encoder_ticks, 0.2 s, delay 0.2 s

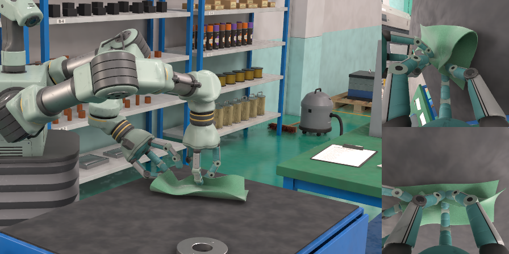R joints -54 135 51 99 -89 83 -105, 507 -276 1134, 4 9 -100, 55 -83 -5, 2, tips 0 -8 147, 7 4 146, -10 5 147. L joints 117 -19 -110 109 -155 81 -37, 427 -250 1135, 68 -42 -60, -73 -44 -53, 27, tips 0 8 147, 39 -23 147, -9 -5 148. Torso joints 458. Camera 210 -1797 1637, 17 96 -23, 99 -17 3
1436,3584,2627,3179,1038,2993,851,2,0,-8,147,7,4,146,-10,5,147,3375,1835,797,3292,286,2969,1623,27,0,8,147,39,-23,147,-9,-5,148,458

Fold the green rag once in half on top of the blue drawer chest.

1435,3587,2628,3179,1039,2991,854,0,0,-6,146,5,3,146,-4,3,145,3434,1843,771,3333,340,2907,1487,24,0,8,147,39,-22,147,-7,-4,147,458
